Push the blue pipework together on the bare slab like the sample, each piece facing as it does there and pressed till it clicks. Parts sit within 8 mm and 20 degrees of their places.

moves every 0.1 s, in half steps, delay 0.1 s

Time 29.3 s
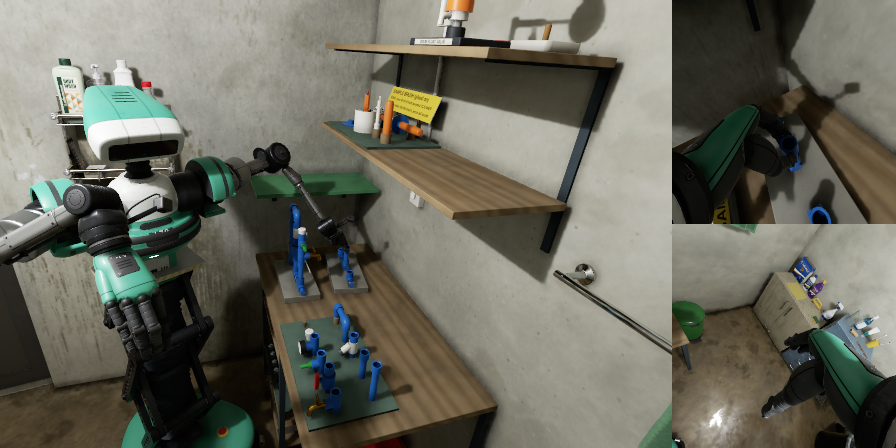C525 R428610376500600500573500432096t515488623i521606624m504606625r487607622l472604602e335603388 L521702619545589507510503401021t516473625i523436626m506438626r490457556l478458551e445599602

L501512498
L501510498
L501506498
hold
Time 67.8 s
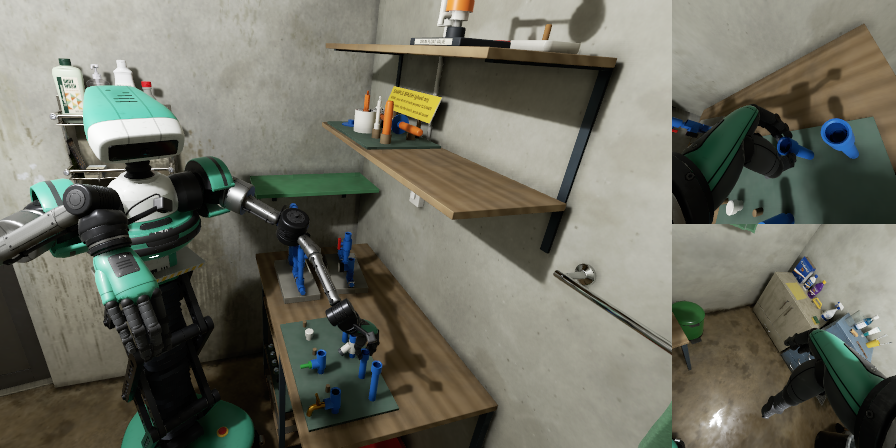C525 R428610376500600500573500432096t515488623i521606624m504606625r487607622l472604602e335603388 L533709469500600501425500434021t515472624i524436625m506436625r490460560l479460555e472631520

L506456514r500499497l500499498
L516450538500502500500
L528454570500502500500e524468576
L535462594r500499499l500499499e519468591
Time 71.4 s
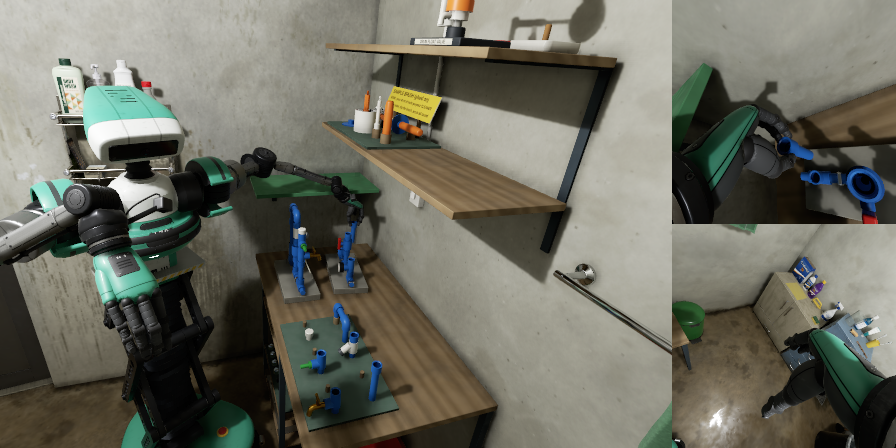C525 R428610376500600500573500432096t515488623i521606624m504606625r487607622l472604602e335603388 L530682646500600500416500446021t515473624i524436625m506436625r489457556l478458551e432607610

L499502502501500498500
L501498498
L500498500500500500500
L500498500
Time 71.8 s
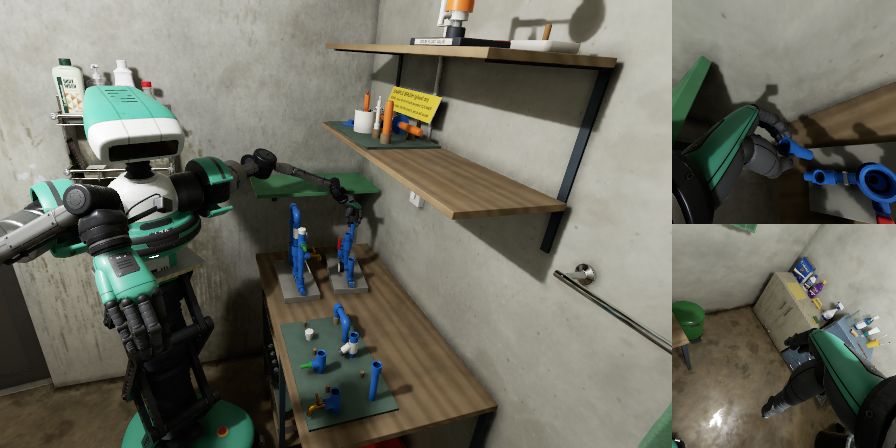C525 R428610376500600500573500432096t515488623i521606624m504606625r487607622l472604602e335603388 L529683647500600500416501446021t515473624i524436625m506436625r489457556l478458551e432607610

hold
L496500499
L481504493
L464508488498500499500e463498514
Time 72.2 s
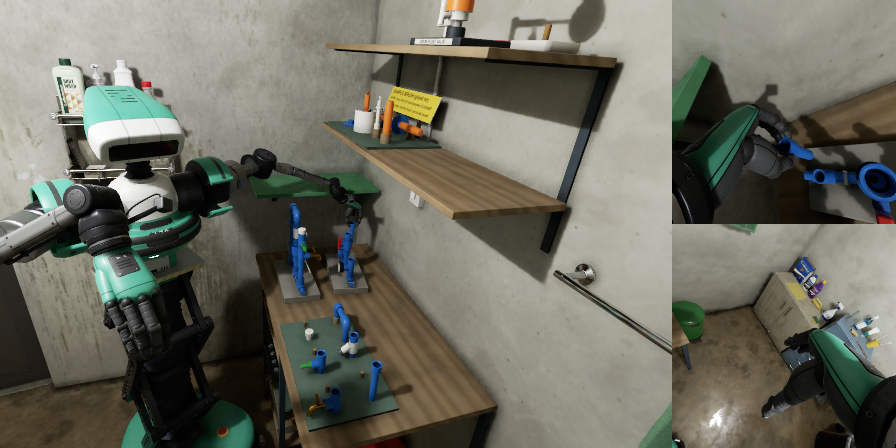C525 R428610376500600500573500432096t515488623i521606624m504606625r487607622l472604602e335603388 L528684646500600500416500446021t515473624i524436625m506436625r489457556l478458551e431607610

L454512485e454498516
L454516487496500499500e461492512
L467522491e477494506
L483524495
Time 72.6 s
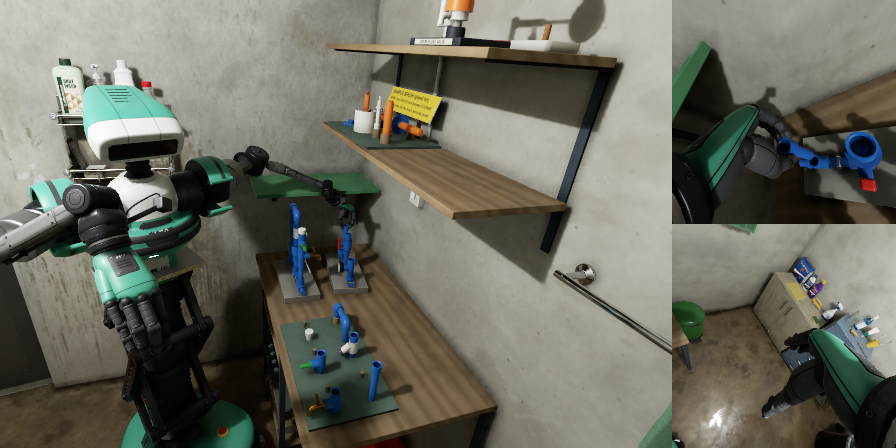C525 R428610376500600500573500432096t515488623i521606624m504606625r487607622l472604602e335603388 L520686644501600499416500446021t515473624i524436625m506436625r489457556l478458551e424606612

L497520495
L500524500
L500526500
L500526500
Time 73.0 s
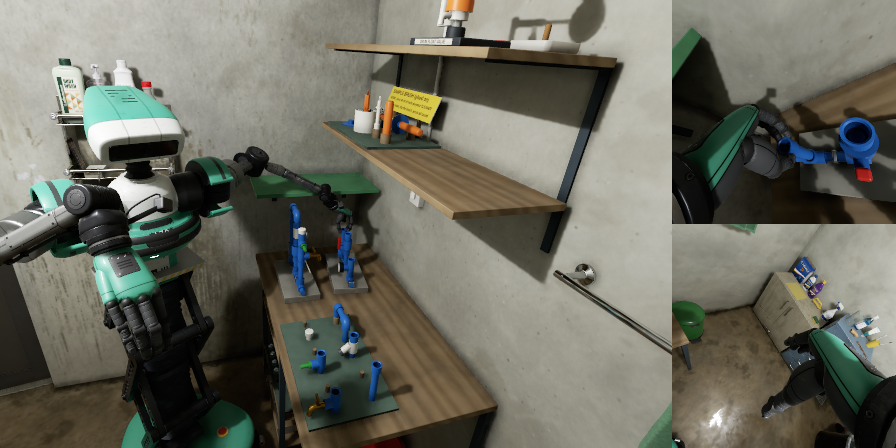C525 R428610376500600500573500432096t515488623i521606624m504606625r487607622l472604602e335603388 L519692643501600498416500446021t515473624i524436625m506436625r489457556l478458551e424607612

L500516500
L500506500
hold
hold
hold
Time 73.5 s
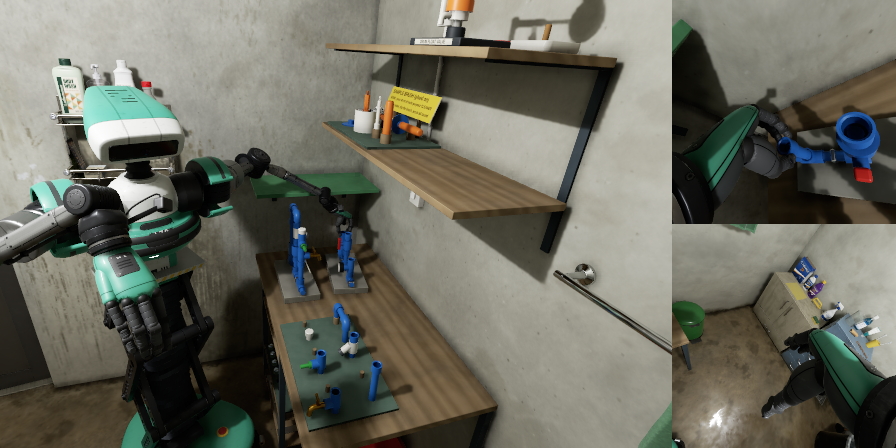C525 R428610376500600500573500432096t515488623i521606624m504606625r487607622l472604602e335603388 L519694643501600498416500446021t515473624i524436625m506436625r489457556l478458551e425608612

L498508499t503471489i498516494m500513494
L498516501499500502500t504463484i497520492m500517492
L498522501t504462483i497520492m500518492
L498524501t504461483i496521492m499519492
L498530501501500502500
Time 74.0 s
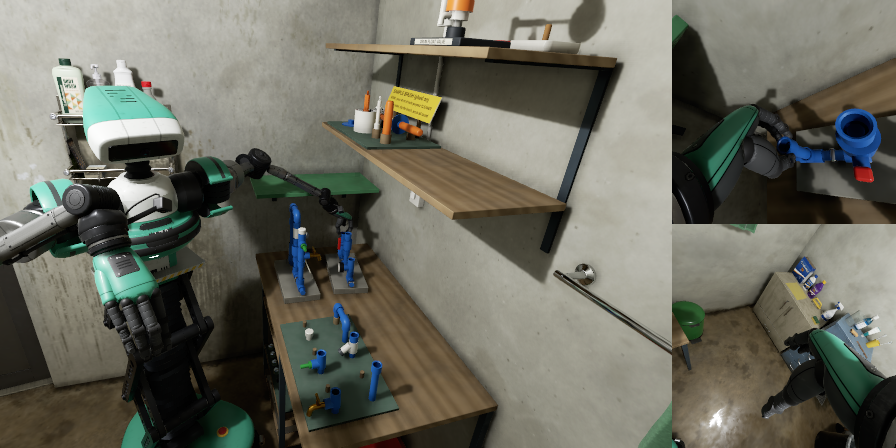C525 R428610376500600500573500432096t515488623i521606624m504606625r487607622l472604602e335603388 L519696644500600498416499446020t515472624i524437625m506436624r489457556l478458551e426608612

L498534501t506461482i497520493
L499534504
hold
hold
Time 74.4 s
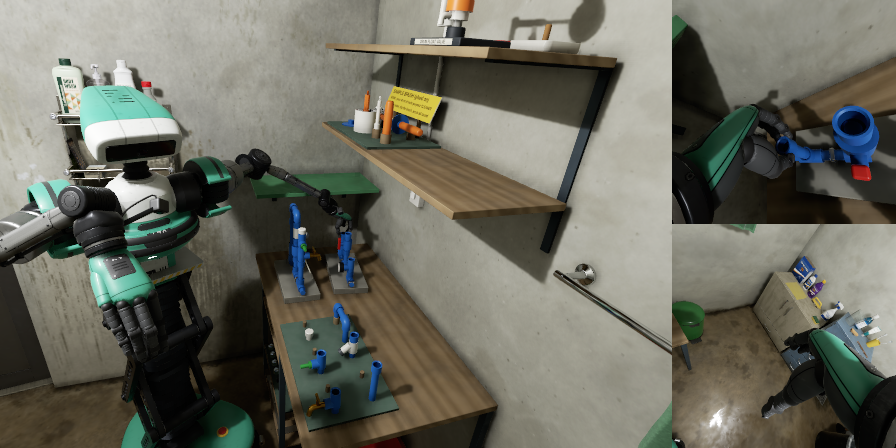C525 R427610375500600500573500432096t515488623i521606624m504606625r487607622l472604602e335603388 L519696643501600499416500446019t514471624i525438625m505437624r489457556l478458551e427609612

hold
L499512502499500502500
L500496500500500500500
L500494500
hold
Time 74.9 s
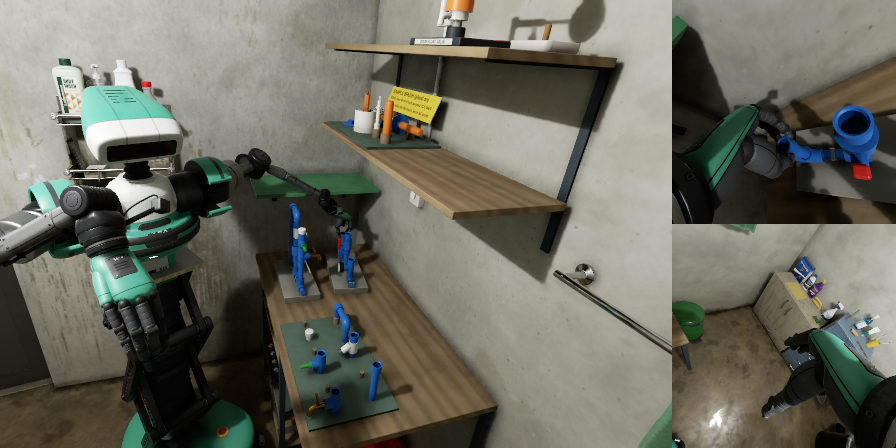C525 R428610375500600500573500432096t515488623i521606624m504606625r487607622l472604602e335603388 L519696643501600499416500446019t514471624i526438625m505436625r489457556l478458551e426608612

hold
hold
hold
L500500500t502479493i497510497m501510496
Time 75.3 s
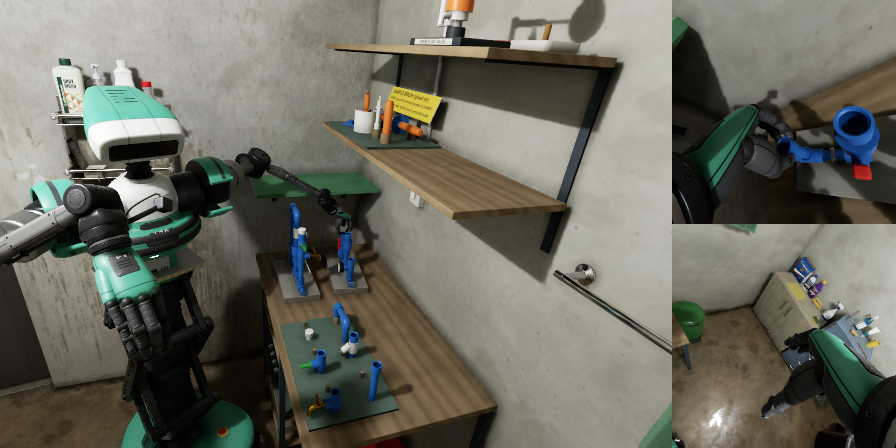C525 R428610376500600500573500432096t515488623i521606624m504606625r487607622l472604602e335603388 L519696643501600499416500446019t514472624i526438625m505437625r489457556l478458551e425608612

L500502500t501500500i500501500m500501500
Lt500501500i500499500m500499500
Lt500501500i500499500m499499500
Lt500501500i500498500m500498500
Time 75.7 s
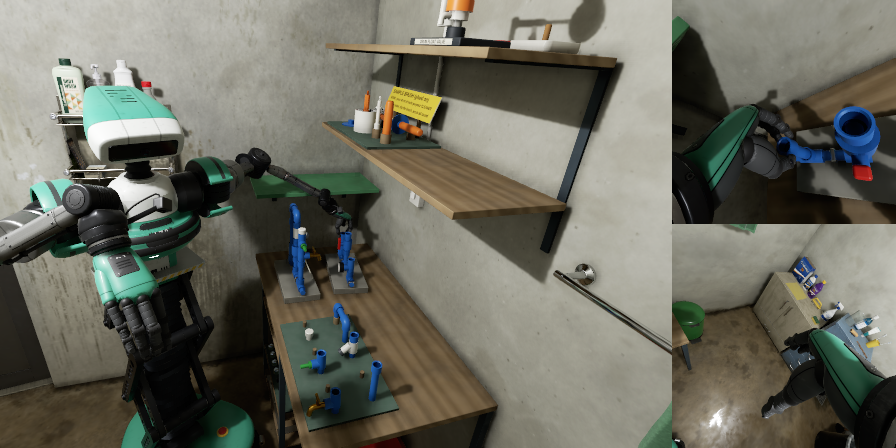C525 R428610376500600500573500432096t515488623i521606624m504606625r487607622l472604602e335603388 L519696643501600499416501446023t514474624i526436626m505435625r489457556l478458551e425608612

Lt500502500i500498500m500498500
Lt500507500i500490499m500491500r500500503l501502502
Lt500511500i499486499m501487500r500501504l500501503
Lt501509500r500502507l501502505
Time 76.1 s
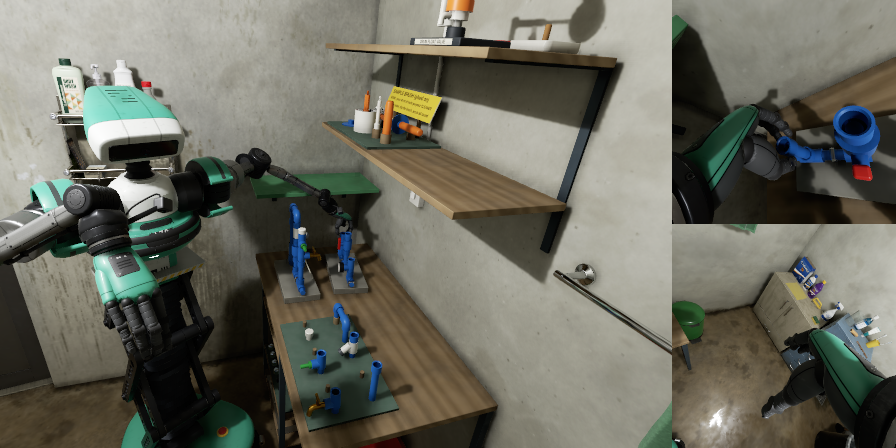C525 R428610376500600500573500432096t515488623i521606624m504606625r487607622l472604602e335603388 L519696643501600499416500446035t514479624i526429625m505429625r490458558l478459552e425608612

Li499494500m501495500l500501504
Li499498500r500500503
L500492500t500499500i499501500m501501500r500500502l500500502
L500478500r500500502
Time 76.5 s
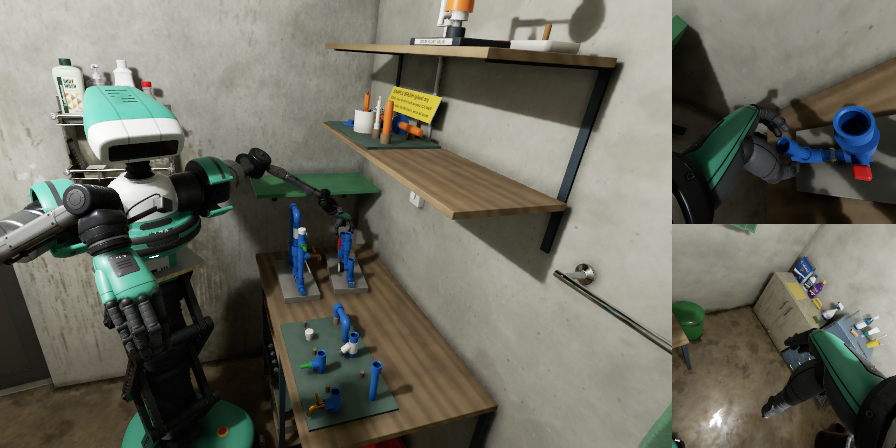C525 R428610376500600500573500432096t515488623i521606624m504606625r487607622l472604602e335603388 L519696643501600499416500446050t515486624i524421625m506421625r490459563l478460557e425608612

L499456496l501500502
L499436489r500500502
L498424470e465476506
L498424443500502500500e461472505
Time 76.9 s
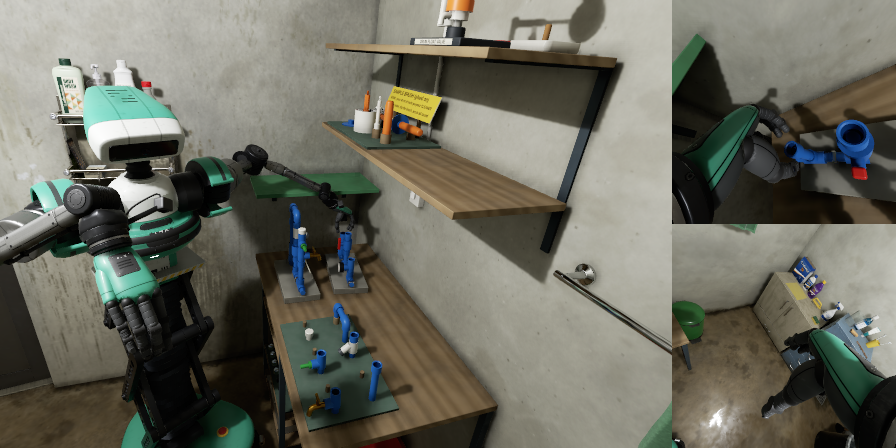C525 R428610376500600500573500432096t515488623i521606624m504606625r487607622l472604602e335603388 L519686642501600499416500446047t515485624i524422625m507422625r490459566l479461559e422605613

L497432416
L498448399500502500500
L496464391
L497476387500502500500
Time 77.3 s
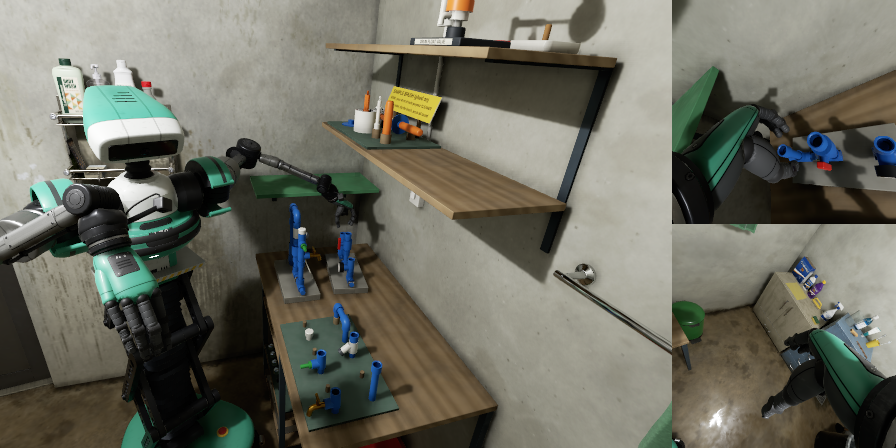C525 R428610376500600500573500432096t515488623i521606624m504606625r487607622l472604602e335603388 L518674625501600500415501447047t515484624i524422625m507422625r490459566l479461559e416599613

L498484385
L498490385498504501500
L496494384e520504497
L497498382e530514496
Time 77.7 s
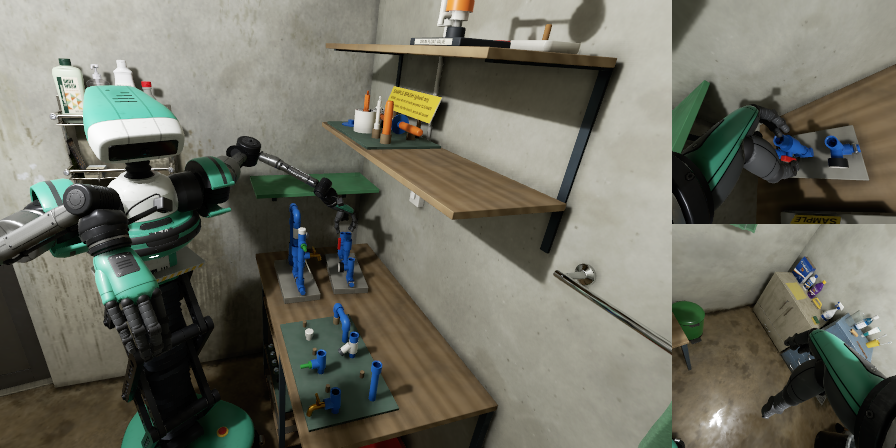C525 R428610376500600500573500432096t515488623i521606624m504606625r487607622l472604602e335603388 L518671602501600500415501448047t515484624i524422625m507422625r490459566l479461559e417596613

L497500382500502500500
L498502383
L496508384499504502500
L496510384
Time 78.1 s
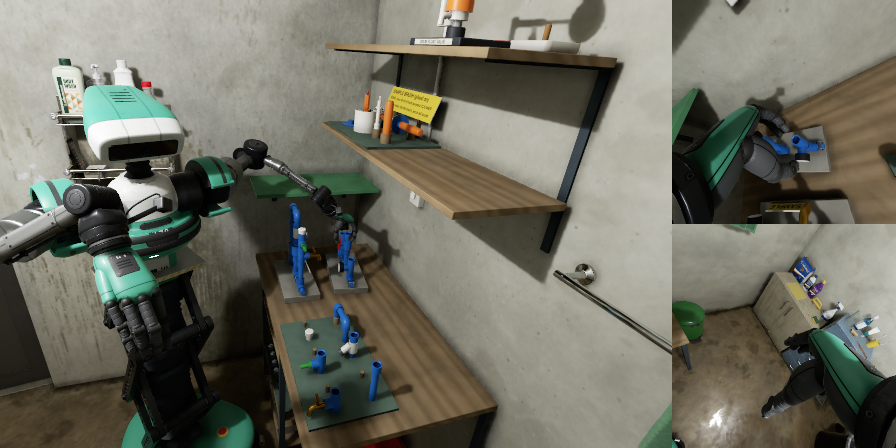C525 R428610376500600500573500432096t515488623i521606624m504606625r487607622l472604602e335603388 L517671579501600500414501449047t515484624i524422625m507422625r490459566l479461559e424599612

L496512384
L498512385500502500500
L496514384
L496516384500502500500
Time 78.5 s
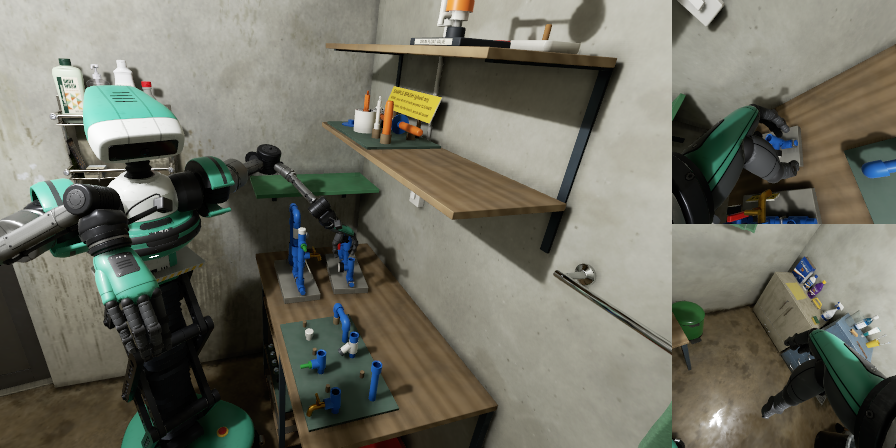C525 R428610376500600500573500432096t515488623i521606624m504606625r487607622l472604602e335603388 L516673556501600500413500450047t515484624i524422625m507422625r490459566l479461559e438602607

L496518384500502500500
L497518387
L497520387500502500500
L495522386500504500500
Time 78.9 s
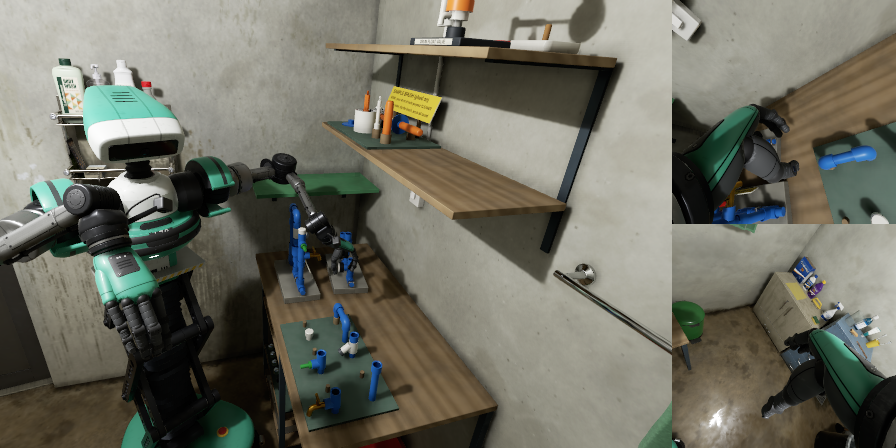C525 R428610376500600500573500432096t515488623i521606624m504606625r487607622l472604602e335603388 L515677530501600500413501451047t515484624i524422625m507422625r490459566l479461559e458608593

L495524386
L495524386
L495524388498502499500
L495526388e546524405
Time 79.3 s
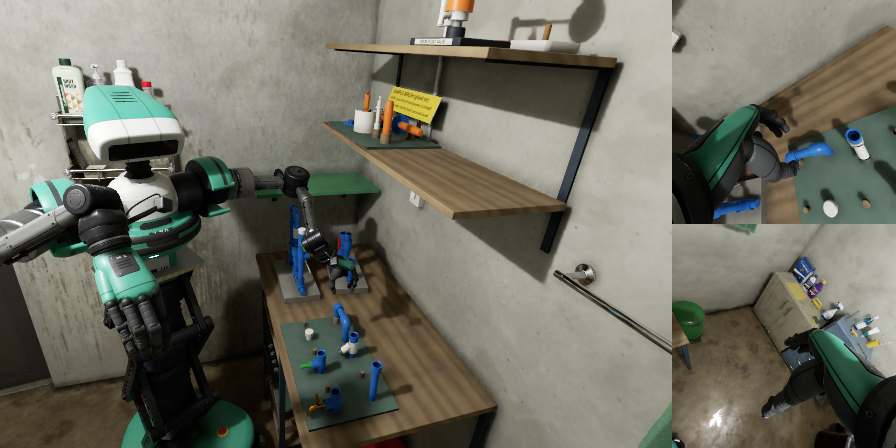C525 R428610376500600500573500432096t515488623i521606624m504606625r487607622l472604602e335603388 L515682510500600500412500453047t515484624i524422625m507422625r490459566l479461559e467613581

L497528389500502500500
L497528387500502500500
L495530388500504500500
L494532390
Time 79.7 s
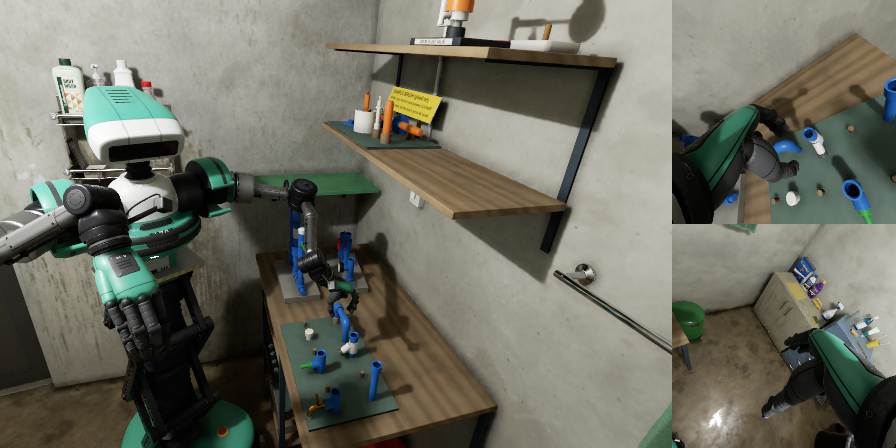C525 R428610376500600500573500432096t515488623i521606624m504606625r487607622l472604602e335603388 L514688487500600500411500454047t515484624i524422625m507422625r490459566l479461559e476619560

L496532391
L496532391498502499500
L496534391
L496536391500502500500e476522387
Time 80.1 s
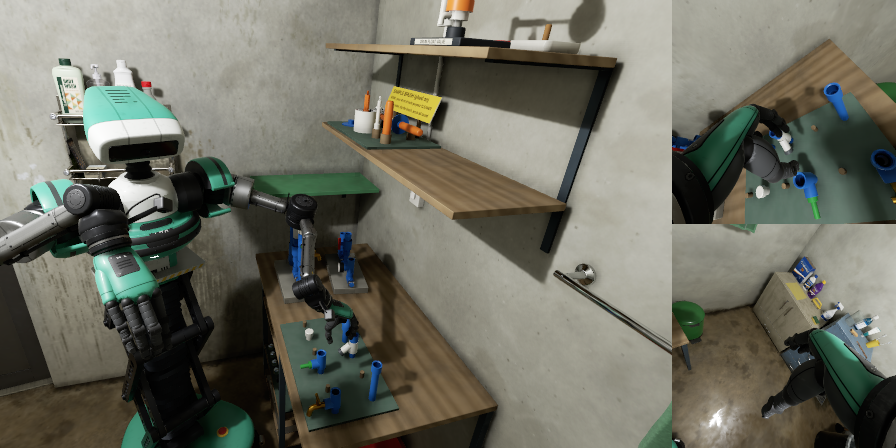C525 R428610376500600500573500432096t515488623i521606624m504606625r487607622l472604602e335603388 L513694465500600500410500455047t515484624i524422625m507422625r490459566l479461559e477625539

L495534394501502498500e468516387
L497532403
L497528418499502498500
L497522437498502499500
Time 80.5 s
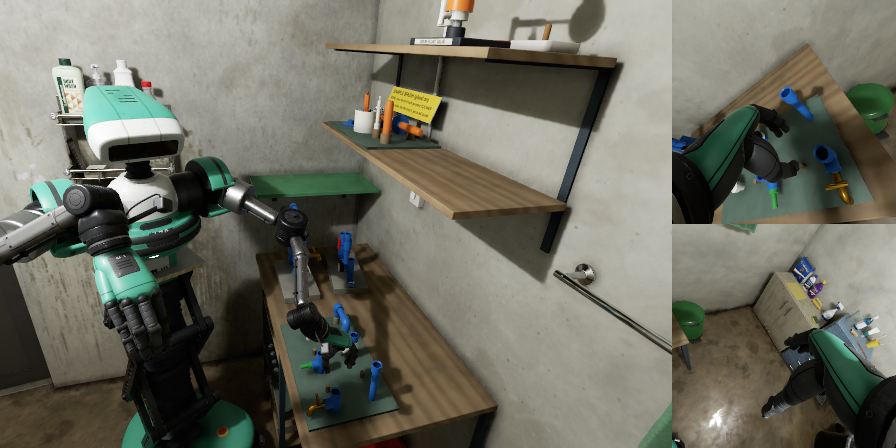C525 R428610375500600500573500432096t515488623i521606624m504606625r487607622l472604602e335603388 L512701444500600501410500456047t515484624i524422625m507422625r490459566l479461559e471629516

L500514458
L501506482
L502502494
hold
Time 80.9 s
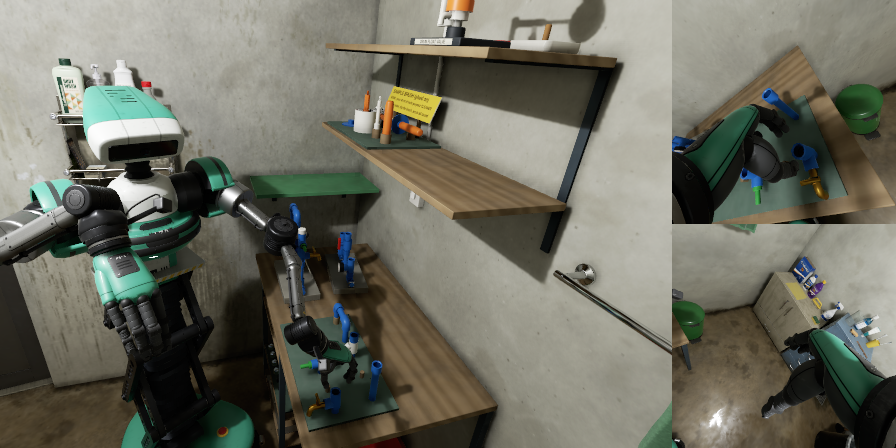C525 R428610376500600500573500432096t515488623i521606624m504606625r487607622l472604602e335603388 L512704437500600500410500457047t515484624i524422625m507422625r490459566l479461559e465631505

hold
L499516498t500498500i500502500m500502500
L498534493t500495500i500505500m500505500
L495546494502502501500m500505500
L499542498t500496500i500504500m500505500
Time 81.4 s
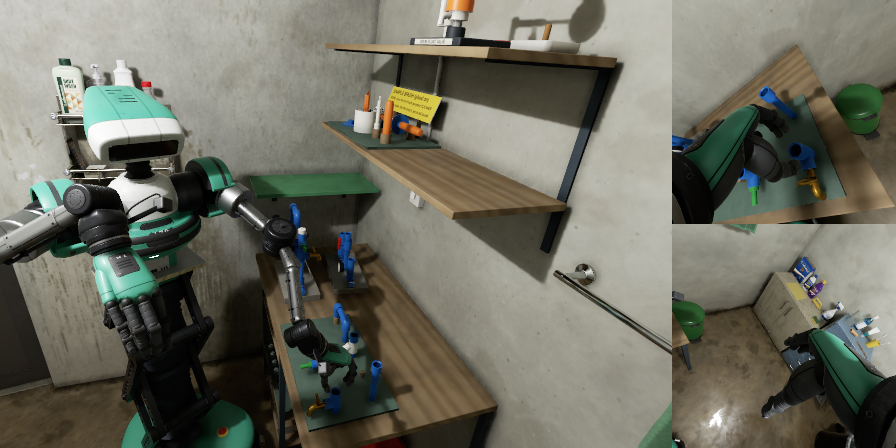C525 R428610376500600500573500432096t515488623i521606624m504606625r487607622l472604602e335603388 L512708436500600500410500457041t515481624i524425625m507425625r490459566l479461559e462634502

L500534500500500500500t500496500i500504500m500505500
L500522500t500496500i500504500m500505500
L499512502t500496500i500504500m500505500
Lt500496500i500504500m500505500
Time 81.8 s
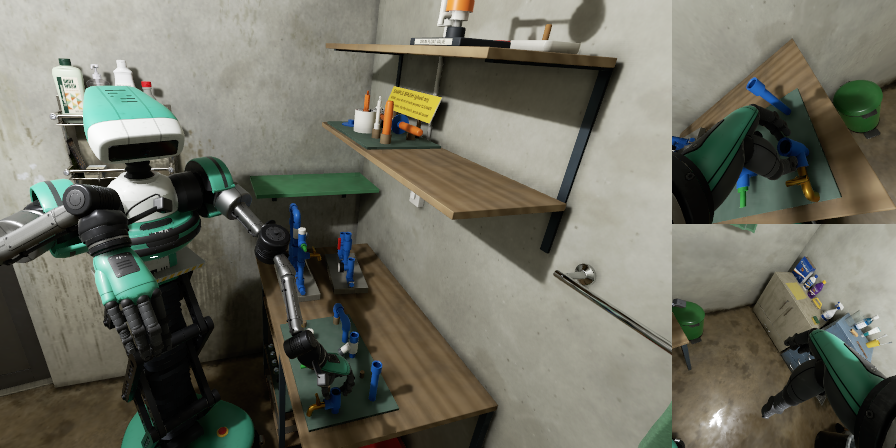C525 R428610376500600500573500432096t515488623i521606624m504606625r487607622l472604602e335603388 L512714436499600500410500457032t515477624i524430625m507431625r490459566l479461559e459636499

Lt500496500i500504500m500505500
Lt500496500i500504500m500501500
Lt500501500i500504501
Li500504500m500500499
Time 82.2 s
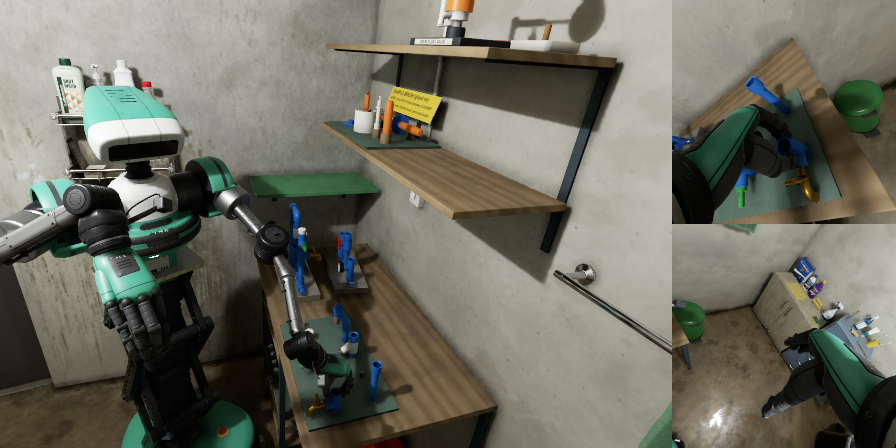C525 R428610376500600500573500432096t515488623i521606624m504606625r487607622l472604602e335603388 L512715436500600500410500457025t515474625i524435625m507434626r490459566l479461559e459636499

Lt500492498i499502499m500505498r500500499
Lt501484496i499505497m499508497r500500497l500500498
Lt501487497i499504498m499506498l501500497
Lt501487497i499505499m500507498r500500497
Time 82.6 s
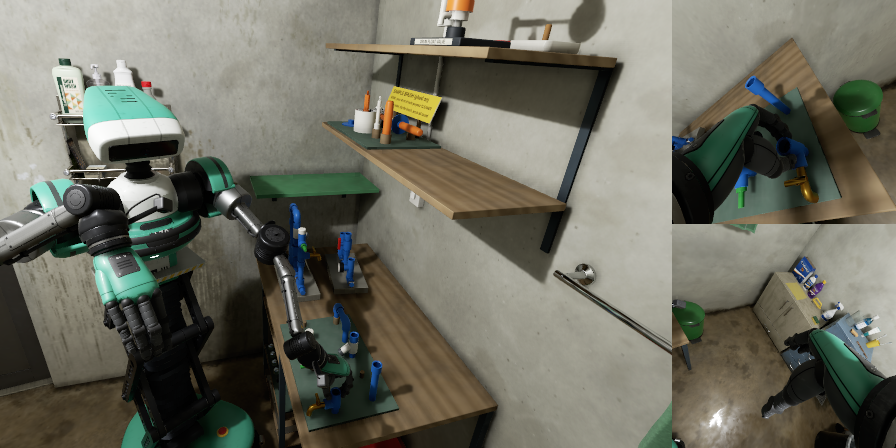C525 R428610376500600500573500432096t515488623i521606624m504606625r487607622l472604602e335603388 L512715436500600500410500457023t515473624i524436625m506435625r490459565l478461559e459636499

L500498500t501486497i499506499r500500497l501499498
Lm500508497r500500497l501500498
L500496500t501485496i499507498r500500497l500500498
L500480500r500499497l500500498
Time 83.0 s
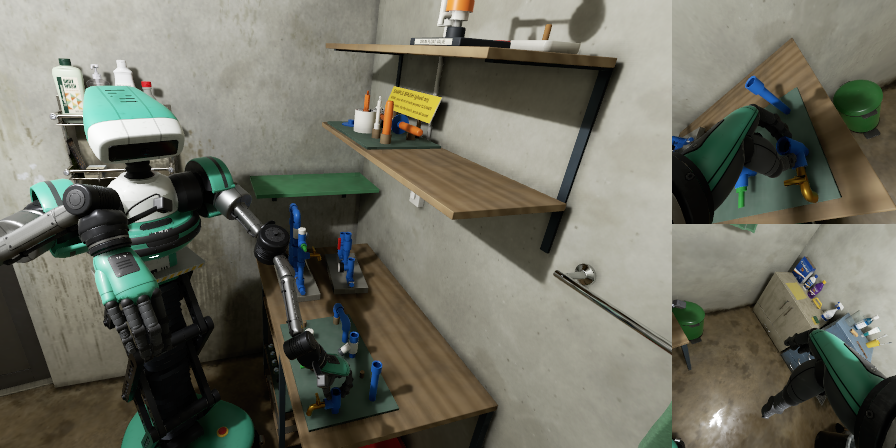C525 R428610376500600500573500432096t515488623i521606624m504606625r487607622l472604602e335603388 L512715436500600500410500457022t515473624i524436625m507435625r490460561l479460555e459636499

L501462502l500500498
L504444522t501483496i499507498m500509497r500499497l500499498e545470546
L505438549t501483495l500499498
L508434579500502500500t501482494i499508497m499510496r500499498
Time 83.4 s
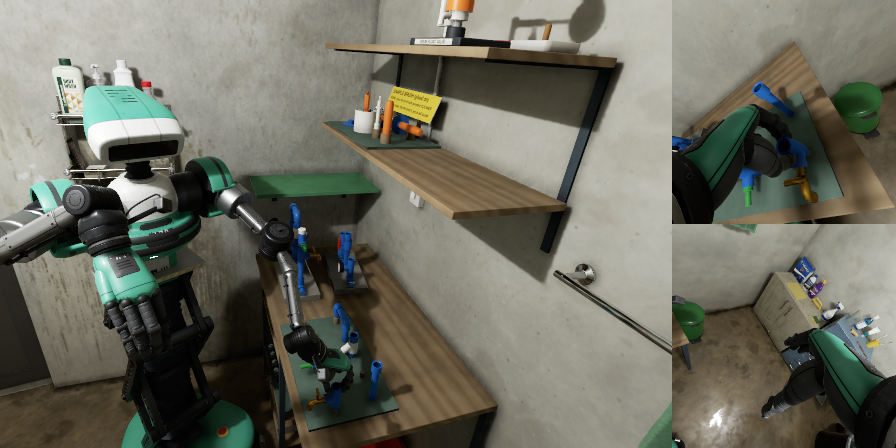C525 R428610375500600500573500432096t515488623i521606624m504606625r487607622l472604602e335603388 L512707438500600500410500457022t515473624i524436625m507435625r490459557l478459552e467632508

L507438598t501481494i499509497l500499499
L508444609r500499499
L508448609501502502500
L508450609e523464615
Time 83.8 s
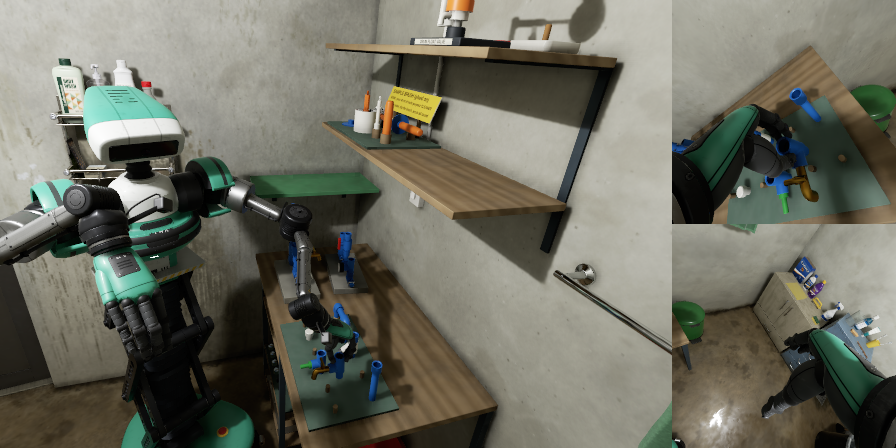C525 R428610376500600500573500432096t515488623i521606624m504606625r487607622l472604602e335603388 L513697454501600500409500458021t515472624i524436625m506436625r490458556l478458551e475627526

L508450609e513462614
L510452611502502501500e502464615
L509454613
L509456613
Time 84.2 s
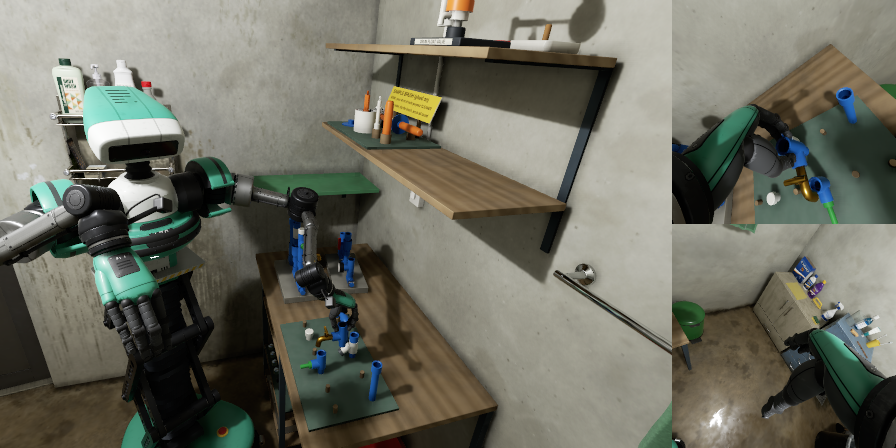C525 R428610375500600500573500432096t515488623i521606624m504606625r487607622l472604602e335603388 L515687476500600500409500460021t515472624i524436625m506436625r490457556l478458551e478621549

L510456611499502502500
L510456611
L510456611
L510458611502502501500
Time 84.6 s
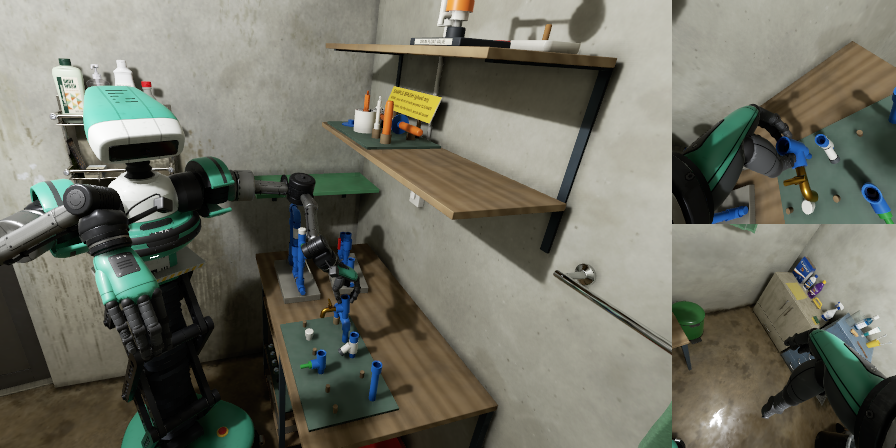C525 R428610376500600500573500432096t515488623i521606624m504606625r487607622l472604602e335603388 L517678498500600500408500461021t515472624i524436625m506436625r490457556l478458551e472615571

L510460611
L509460613
L509462613500502500500
L509462613
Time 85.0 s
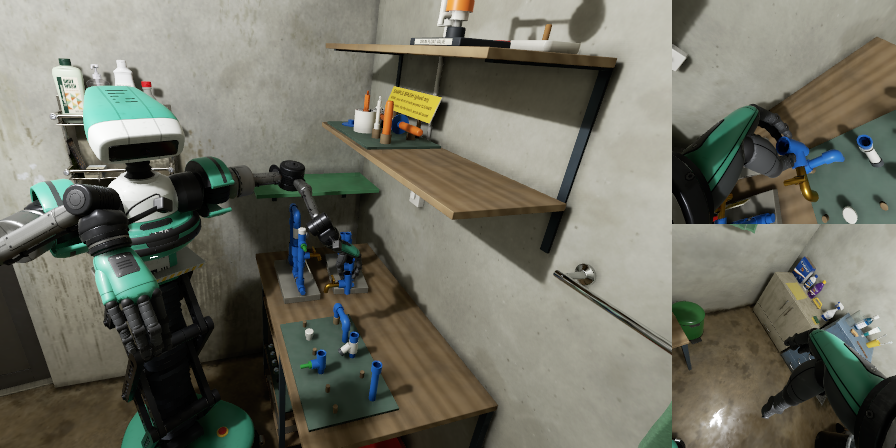C525 R428610376500600500573500432096t515488623i521606624m504606625r487607622l472604602e335603388 L519670521500600500408500462021t515472624i524436625m506436625r490457556l478458551e461609589

L509464613e422484567
L509466613
L509470613499502502500
L508470615
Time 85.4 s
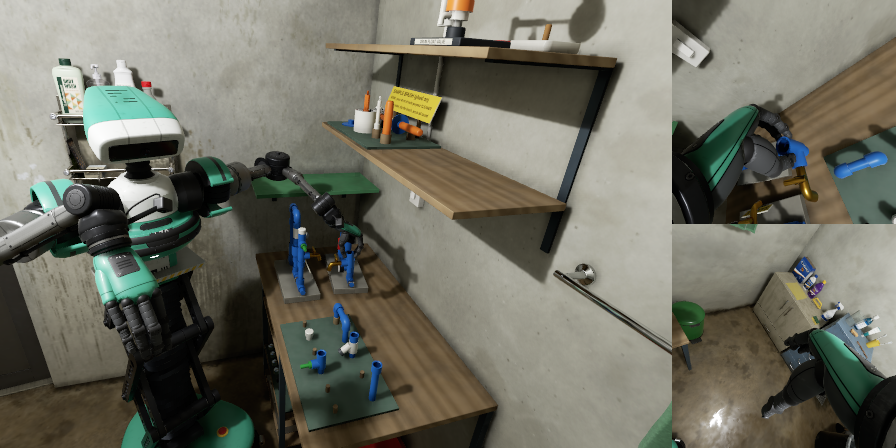C525 R428610376500600500573500432096t515488623i521606624m504606625r487607622l472604602e335603388 L521663544500600500407500463021t515472624i524436625m506436625r490457556l478458551e446605603

L508472615502502501500
L508474615
L510476617500502500500e439496522
L510480617e445498517
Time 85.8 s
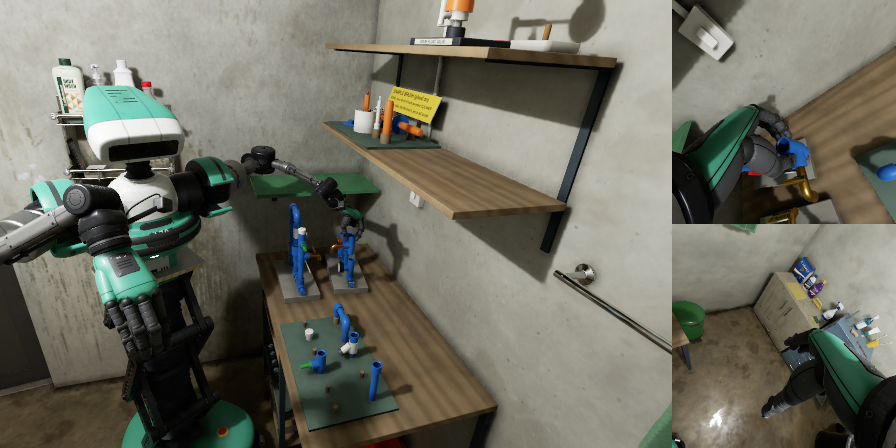C525 R428610376500600500573500432096t515488623i521606624m504606625r487607622l472604602e335603388 L523658566500600500407500464021t515472624i524436625m506436625r490457556l478458551e431603610

L510484617500502500500e450502515
L508488617e462502510
L510490617e469502508
L510496617501502498500e480504505
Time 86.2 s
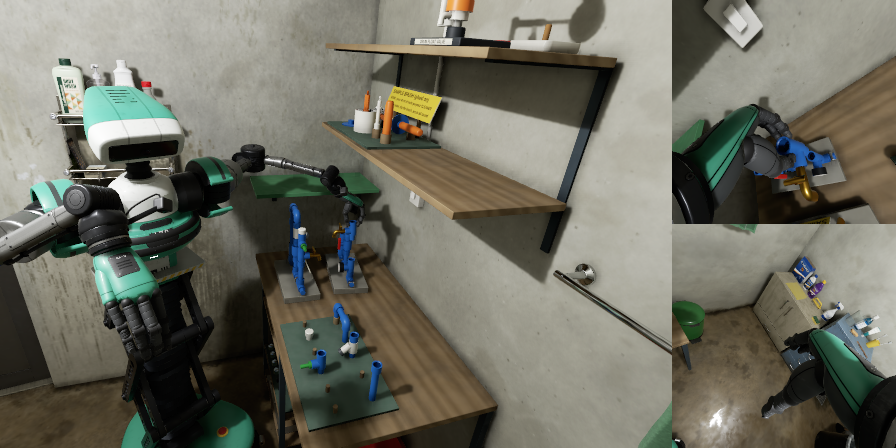C525 R428610376500600500573500432096t515488623i521606624m504606625r487607622l472604602e335603388 L525655590500600500406500466021t515472624i524436625m506436625r490457556l478458551e421603613

L510504617
L508510617500502500500
L508516617
L509526613502502501500
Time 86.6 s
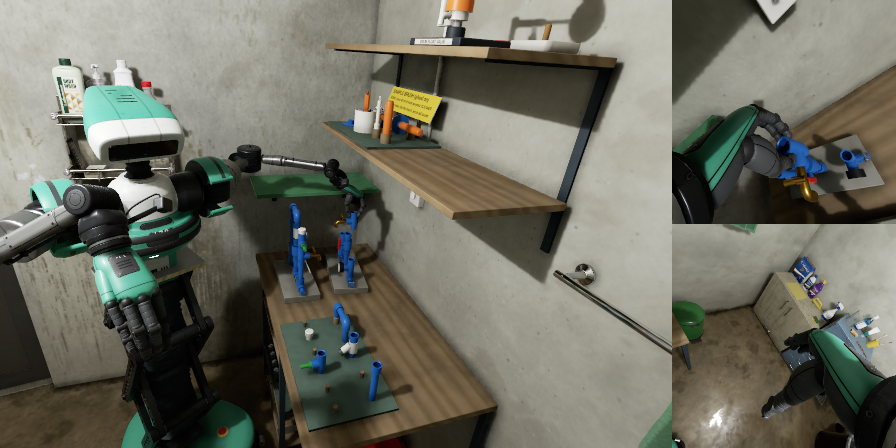C525 R428610376500600500573500432096t515488623i521606624m504606625r487607622l472604602e335603388 L527655614500600500406500467021t515472624i524436625m506436625r490457556l478458551e418604614

L508534609
L509540598
L506542587501502498500i498508498m500511496
L506538566
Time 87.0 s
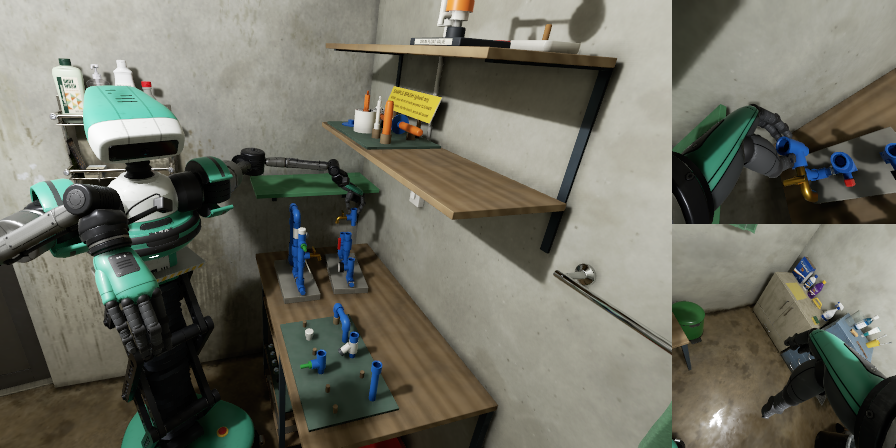C525 R428610376500600500573500432096t515488623i521606624m504606625r487607622l472604602e335603388 L528662636500600500405499468021t515472624i524436625m506436625r490457556l478458551e422607613

L503530549
L503516526502500501500
hold
hold
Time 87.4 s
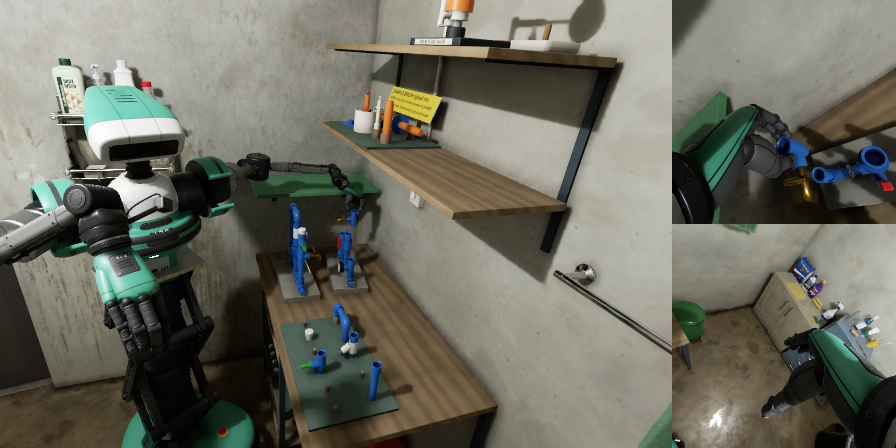C525 R428610376500600500573500432096t515488623i521606624m504606625r487607622l472604602e335603388 L529668647500600500405500468021t515472624i523436625m506436625r490457556l478458551e427611612

hold
hold
L481502494499498502500
L464508488501498504500
